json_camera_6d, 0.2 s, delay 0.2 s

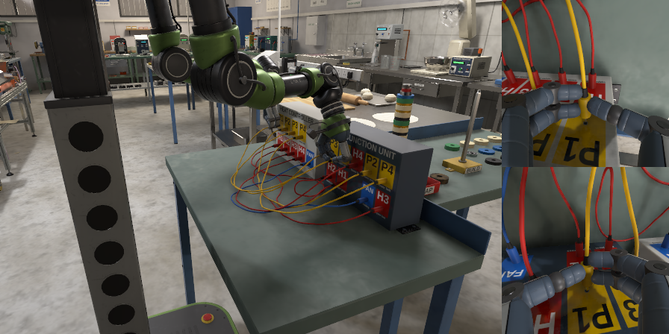R 237 -13 981, 8 83 55, -45 -46 76, 3, tips 0 -9 126, 12 11 130, -12 12 131. L 84 -151 1331, 21 94 28, -26 -22 94, 4, tips 0 10 126, 12 -11 130, -12 -11 131. Base. Camera 1280, -1 -93 -37
{"right": {"position": [0.237, -0.013, 0.981], "rotation": [-0.888, 0.309, -0.341, -0.453, -0.458, 0.765], "gripper": 0.003, "thumb": [0.000, -0.009, 0.126], "index": [0.012, 0.011, 0.130], "middle": [-0.012, 0.012, 0.131]}, "left": {"position": [0.084, -0.151, 1.331], "rotation": [-0.942, 0.272, -0.197, -0.261, -0.222, 0.939], "gripper": 0.004, "thumb": [0.000, 0.010, 0.126], "index": [0.012, -0.011, 0.130], "middle": [-0.012, -0.011, 0.131]}, "base": [0.000, 0.000, 0.000]}

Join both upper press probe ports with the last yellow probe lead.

{"right": {"position": [0.251, -0.015, 0.987], "rotation": [-0.888, 0.310, -0.341, -0.453, -0.458, 0.765], "gripper": 0.000, "thumb": [0.000, 0.008, 0.113], "index": [0.012, -0.005, 0.120], "middle": [-0.012, -0.006, 0.119]}, "left": {"position": [0.098, -0.154, 1.337], "rotation": [-0.942, 0.272, -0.197, -0.261, -0.222, 0.939], "gripper": 0.000, "thumb": [0.000, -0.002, 0.119], "index": [0.012, 0.001, 0.123], "middle": [-0.012, 0.002, 0.123]}, "base": [0.000, 0.000, 0.000]}
